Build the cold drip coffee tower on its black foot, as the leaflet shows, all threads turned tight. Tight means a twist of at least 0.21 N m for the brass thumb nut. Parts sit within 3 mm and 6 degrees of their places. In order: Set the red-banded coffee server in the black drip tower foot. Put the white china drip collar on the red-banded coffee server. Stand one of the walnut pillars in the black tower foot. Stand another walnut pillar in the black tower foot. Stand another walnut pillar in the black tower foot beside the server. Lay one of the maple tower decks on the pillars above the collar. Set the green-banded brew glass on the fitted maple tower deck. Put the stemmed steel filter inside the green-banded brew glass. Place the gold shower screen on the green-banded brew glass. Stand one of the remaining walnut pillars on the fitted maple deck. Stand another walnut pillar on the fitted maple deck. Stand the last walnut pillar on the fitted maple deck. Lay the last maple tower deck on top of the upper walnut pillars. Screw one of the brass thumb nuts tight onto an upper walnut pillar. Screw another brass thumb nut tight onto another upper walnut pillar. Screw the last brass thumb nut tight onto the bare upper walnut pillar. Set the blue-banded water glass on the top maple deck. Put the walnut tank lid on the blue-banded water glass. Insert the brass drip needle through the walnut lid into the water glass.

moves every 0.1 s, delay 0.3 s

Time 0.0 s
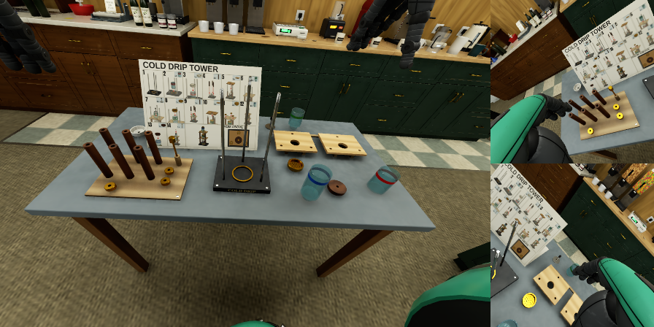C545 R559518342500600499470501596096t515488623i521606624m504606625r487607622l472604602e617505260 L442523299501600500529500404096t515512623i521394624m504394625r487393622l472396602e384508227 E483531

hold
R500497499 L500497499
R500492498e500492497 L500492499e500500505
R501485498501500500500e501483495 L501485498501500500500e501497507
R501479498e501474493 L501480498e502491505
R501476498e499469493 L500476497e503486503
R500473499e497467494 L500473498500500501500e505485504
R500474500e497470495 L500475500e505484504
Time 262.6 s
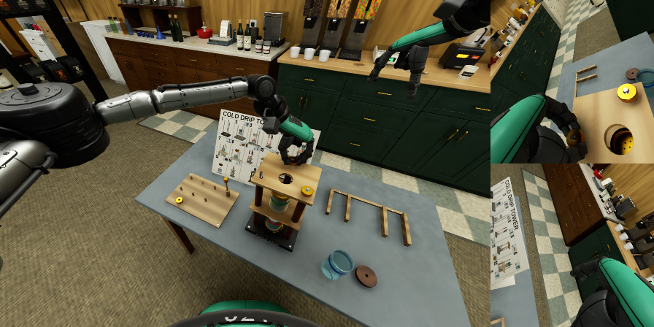C547 R590548364512599503467501594096t515491624i524602626m506602626r490540566l479539560e617536269 L534588338501600500400501499017t520468624i523436624m505437624r490457556l478458551e433538303 E500543

L501498500t499498500i500501500m499501500
Lt500501500i500499500m499499500
L500496500t499501500i500499500m500499500
L499485500t498501499i500498499m500498499
L498472500500499500500t499501500i500497500m500497500
L493461500500496500500t498508500i500491500m500491500r500502502l500501501
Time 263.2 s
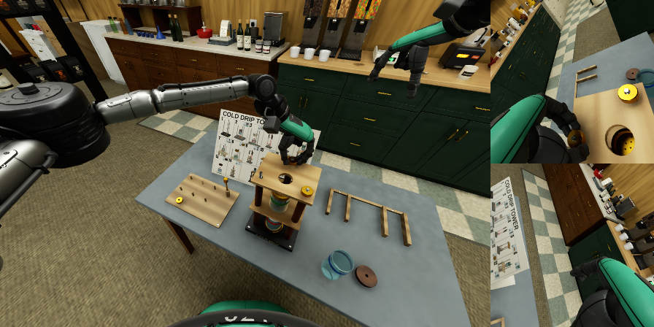C547 R590548364512599503467501594096t515491624i524602626m506602626r490540566l479539560e617536269 L534588338501600500400501499021t521471624i523435625m505436625r490457556l478458551e434537303 E500543

L486457501500494501500t497510500i500491501m500491501r500502506l501502505e487476496
L473468503500492501500t496508501i500494501r500501505l500502503e476479493
L461485504500492500500t497504500r500501503l501502506e467490491
L453504506500493500500m501499500r500500502e459502487
L451516506499493500500t499500500m501499500r500500502l501501504e461507486
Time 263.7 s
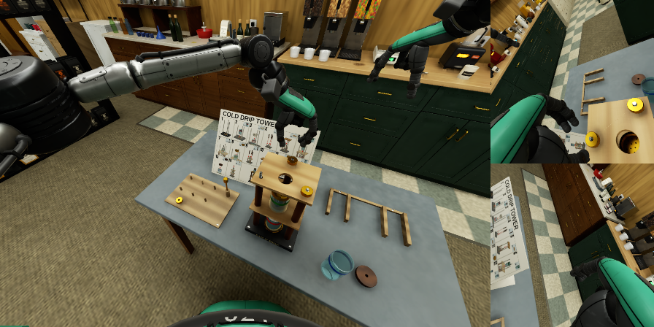C547 R590548364512599503467501594096t515491624i524602626m506602626r490540566l479539560e617536269 L529570339501600500400501493038t518479624i523425625m506427625r490459559l478460554e430530302 E500543

L452524506499494500500r500500502
L454529506500495501500t499500500r500500502
L454529506500495501500r500500502l500500501
L454529506500495500500r500500502
L454529505500495500500r500500502e473511480
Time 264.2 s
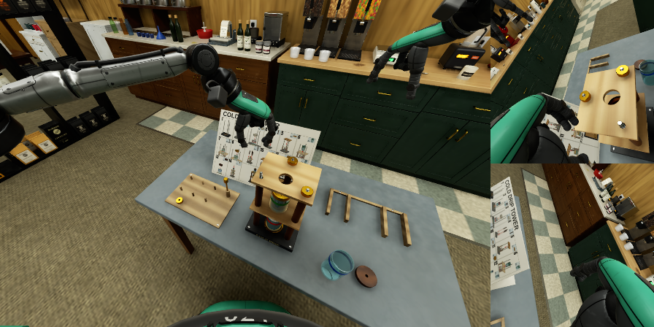C547 R590548364512599503467501594096t515491624i524602626m506602626r490540566l479539560e618536269 L504577342501600500402501480042t516482624i523425626m507425625r490460563l479461559e410531295 E500543

L454529505500495500500e476509480
L455528506499494500500e479510480
L455528506499494501500e481510480
L455529506500495501500e483509481
L455529506500495500500
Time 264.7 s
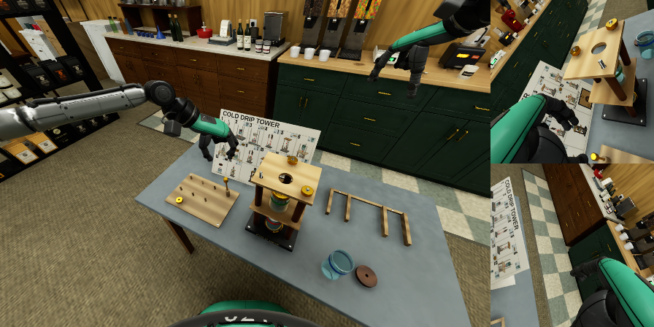C547 R590548364512599503467501594096t515491624i524602626m506602626r490540566l479539560e617536269 L479592346501600500405501470042t515482624i523425626m507425625r490460566l479461560e394538285 E500543

L455529506500495500500
L455530506500495500500
L458534505500494501500
L462537504500494501500
L466542504501494500500
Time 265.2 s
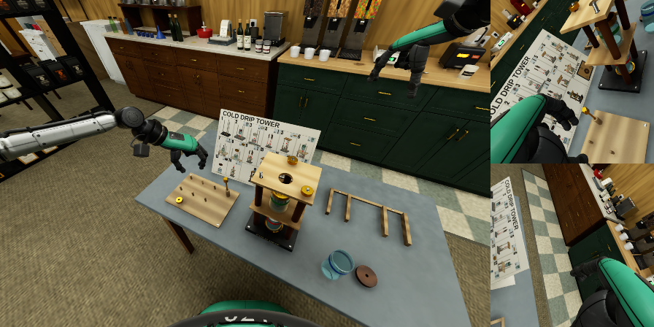C547 R590548364512599503467501594096t515491624i524602626m506602626r490540566l479539560e617536269 L455608349501600500408501461042t515482624i523425626m507425625r490460566l479461560e386543274 E500543

L471545504501494500500e501513497
L478548503500494500500e505514502
L485549502500495500500e509519506
L491544501500496501500e509519505
L496534501501497501500e508515504
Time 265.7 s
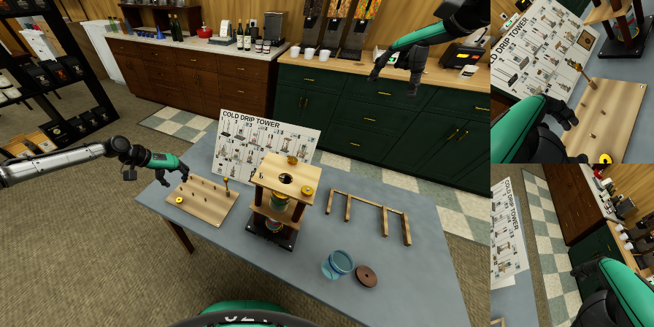C547 R590548364512599503467501594096t515491624i524602626m506602626r490540566l479539560e617536269 L436631352501600500413501451042t515482624i523425626m507425625r490460566l479461560e384550270 E500543

L500519500
hold
hold
L500499499
L499501499
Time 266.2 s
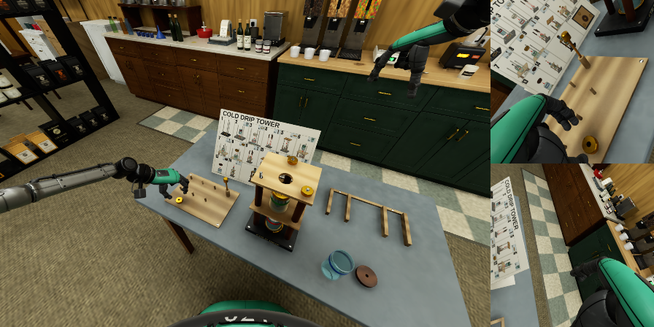C547 R590548364512599503467501594096t515491624i524602626m506602626r490540566l479539560e617536268 L432649352500600501416501446042t515482624i523425626m507425625r490460566l479461560e388559272 E500543

L499508498499499500500
L500516497499498499500
L500520498
L499519499
L500511500
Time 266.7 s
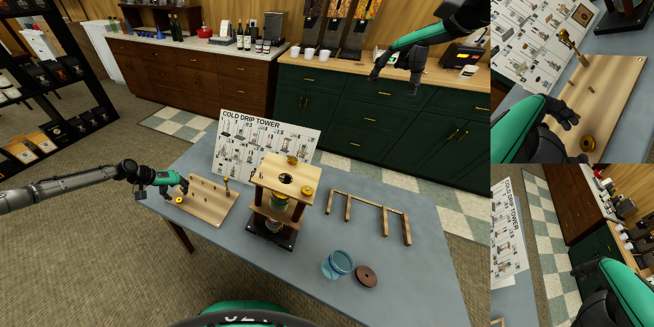C547 R590548364512599503467501594096t515491624i524602626m506602626r490540566l479539560e617536269 L432651352500600500416500445042t515482624i523425626m507425625r490460566l479461560e388559272 E500543

L500504499
hold
hold
L500500500t500497500i500503500m500502500
L500501501501500501500t500492500i500509500m500508500
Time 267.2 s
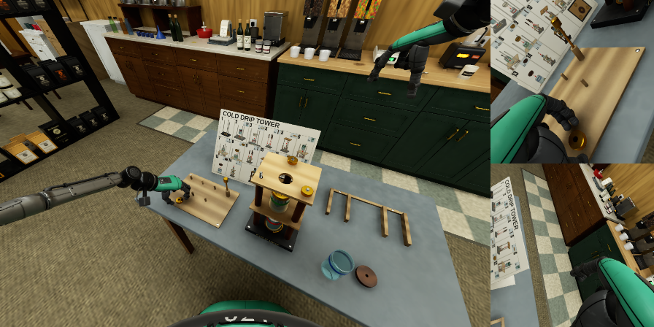C547 R590548364512599503467501594096t515491624i524602626m506602626r490540566l479539560e617536269 L432658351501600500417501444042t515482624i523425626m507425625r490460566l479461560e391564273 E500543

L501502501t500488500i500512500m500512500
Lt500489500i500513500m500512500
Lt500491500i500506500m500505500
Lt500499499i500502499m500500499
L499501499500501500500t501494498i500503499m500501499r500500499l500499499
Lt501492497i499505498m499504498r500500497l501500497
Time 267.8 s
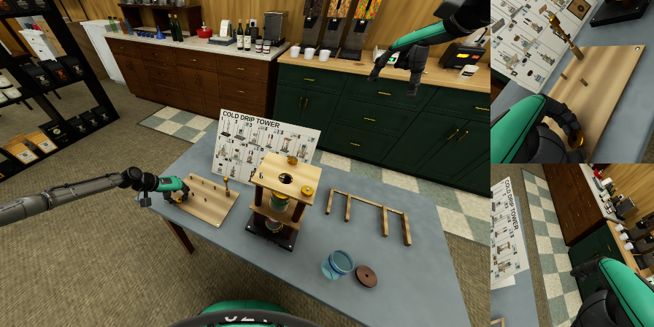C547 R590548364512599503467501594096t515491624i524602626m506602626r490540566l479539560e617536269 L432658351500600501417501444022t515473625i524435626m507435625r490460566l479461560e391564273 E500543

L500500500
Lt501492498i499506498m500505498r500500497l501500497
Lt501491498m500504499r500500497l501500497
L501499500
Lr500500497l500500498
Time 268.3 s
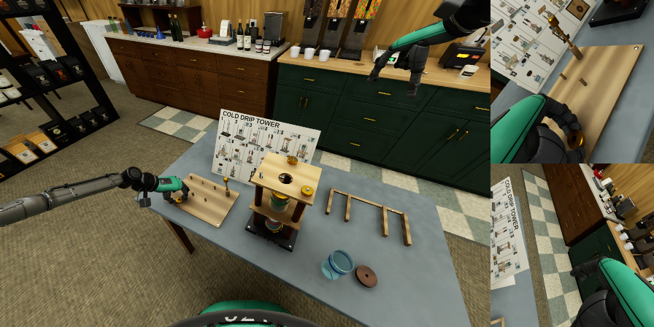C547 R590548364512599503467501594096t515491624i524602626m506602626r490540566l479539560e617536269 L432659351500600501416501445021t515472624i524436626m506436625r490460564l479461557e391564273 E500543

L501500500
Lr500499497l500499498
hold
hold
L501485500r499499498l500499499
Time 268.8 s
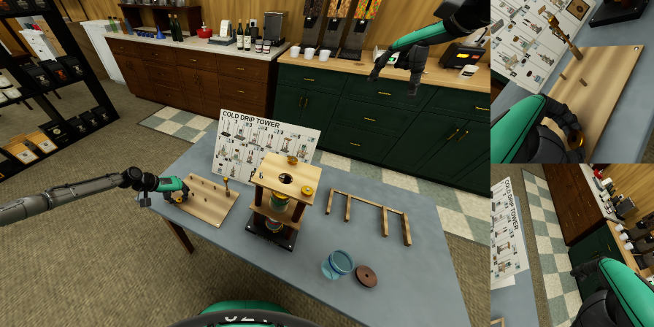C547 R590548364512599503467501594096t515491624i524602626m506602626r490540566l479539560e617536269 L433659351500600501416501445021t515472624i524437625m506436625r491460560l479461554e391564273 E500543

L503469499500499500500
L509457497500498500500e485472494
L517451494500498500500r500498499l500499499e485470493
L524450492500497500500e488472495
L529455490499496500500e491476496
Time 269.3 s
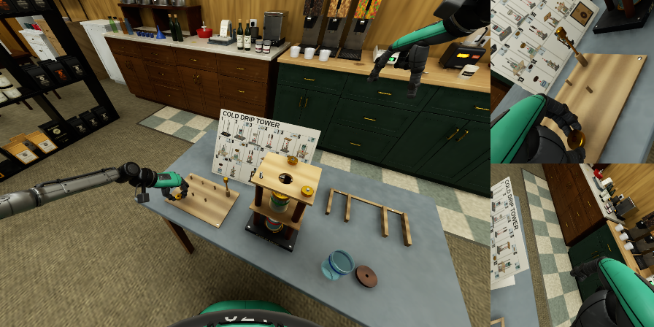C547 R590548364512599503467501594096t515491624i524602626m506602626r490540566l479539560e617536268 L434650351500600501417501444021t515472624i524437625m506436625r490459557l479459552e388561271 E500543

L533457490499496500500
L536460489499495500500
L538461488500495499500
L539462487500495499500
L539462488499495500500
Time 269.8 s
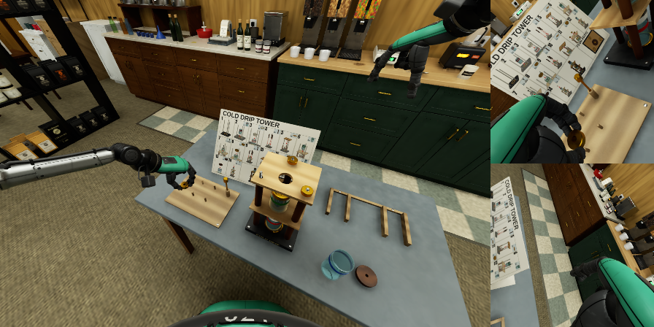C547 R590548364512599503467501594096t515491624i524602626m506602626r490540566l479539560e617536269 L448625346500600501420500439021t515472624i524437625m506436625r490457556l478458551e382546269 E500543

L539462488499495500500e507487512
L539462488500495500500e509486514
L539463488500495500500e513487517
L539462488499495499500e516488519
L539462487499495499500e516486519
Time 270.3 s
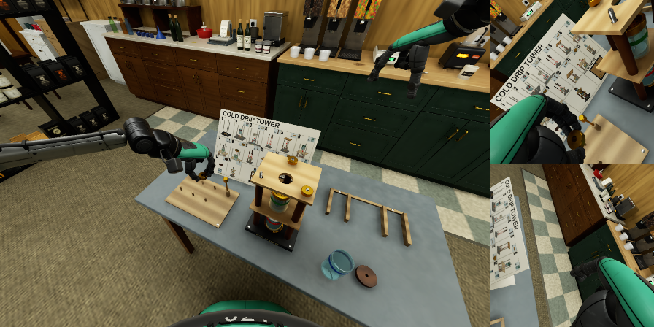C547 R590548364512599503467501594096t515491624i524602626m506602626r490540566l479539560e617536269 L469604339500600501426500432021t515472624i524437625m506436625r490457556l478458551e384540272 E500543

L539463487500495500500e520484521
L539463488500495500500
L541465487500495500500
L541470487500495500500
L537483488500495500500
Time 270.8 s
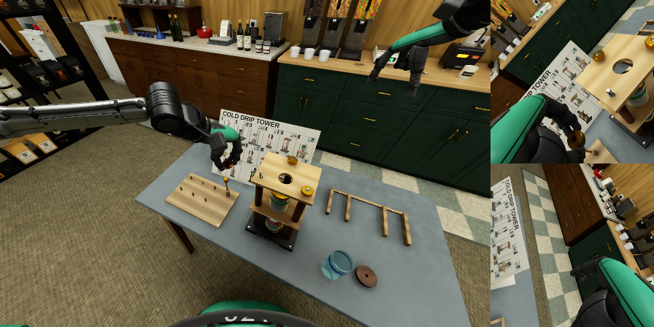C547 R590548364512599503467501594096t515491624i524602626m506602626r490540566l479539560e617536269 L491584333500600501433500426021t515472624i524437625m506436625r490457556l478458551e392532282 E500543

L530500490500496500500e528492516
L519515494500498499500
L508523498500499499500
L501517499
hold
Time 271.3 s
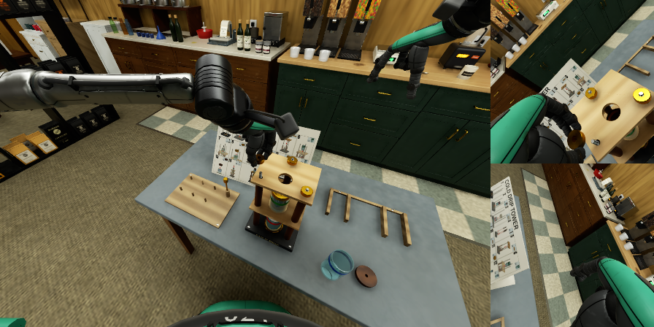C547 R590548364512599503467501594096t515491624i524602626m506602626r490540566l479539560e617536269 L510576326500600500439500420021t515472624i524437625m506436625r490457556l478458551e408525294 E500543

hold
hold
L500500500
L500502499
L499503499
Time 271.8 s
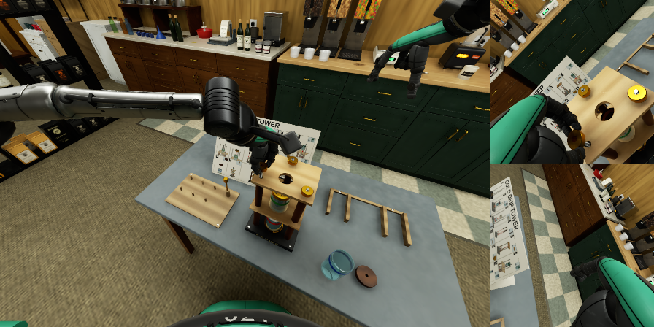C547 R590548364512599503467501594096t515491624i524602626m506602626r490540566l479539560e617536269 L511582326500600500440500420021t515472624i524437625m506436625r490457556l478458551e410528295 E500543

L499504499
L499504499
L500504499
L500504500
L500504500
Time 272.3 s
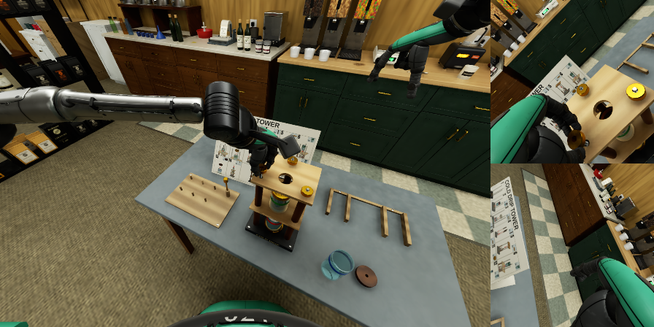C547 R590548364512599503467501594096t515491624i524602626m506602626r490540566l479539560e617536269 L511583326500600500440500420021t515472624i524437625m506436625r490457556l478458551e410529295 E500543

L500504500
L500504499
L500505499
L500505500t502491498
L500504500
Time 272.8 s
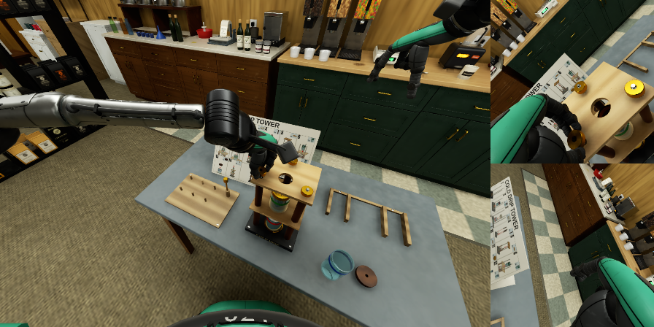C547 R590548364512599503467501594096t515491624i524602626m506602626r490540566l479539560e617536269 L511586326500600500440500420021t515472624i524437625m506436625r490457556l478458551e410530295 E500543

hold
L500499500
hold
hold
hold
hold
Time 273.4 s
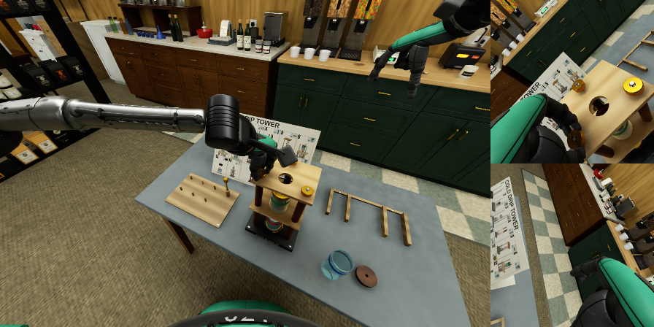C547 R590548364512599503467501594096t515491624i524602626m506602626r490540566l479539560e617536269 L511587326500600500440500420020t515472624i524437625m506436625r490457556l478458551e410531295 E500543

hold
L500500500500509500500t502489497i498506498m500505498
L501500500500521500500t502484495i498509497m500508497
L501500500499531500500t502482495e491498495
L500500500499538500500
L500500500500542500500t501483495i499509498
L501500500500544500500
L501500500500544499500e512530507
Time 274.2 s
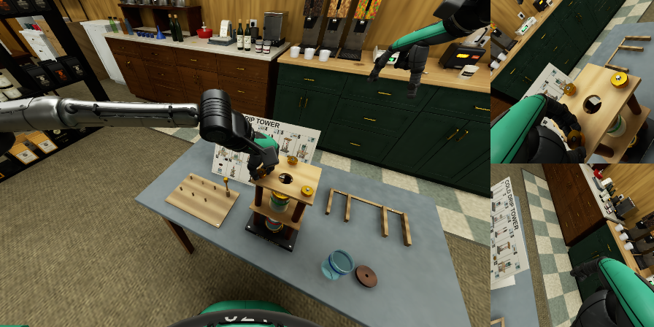C547 R590548364512599503467501594096t515491624i524602626m506602626r490540566l479539560e617536269 L511587326500600500420500439019t516472624i523437625m506437625r490457556l478458551e408531294 E500543

L501500500500548499500
L500500500500554500500t499483495
L501500500500559500500
L501500500500560500500
L501500499500547500500
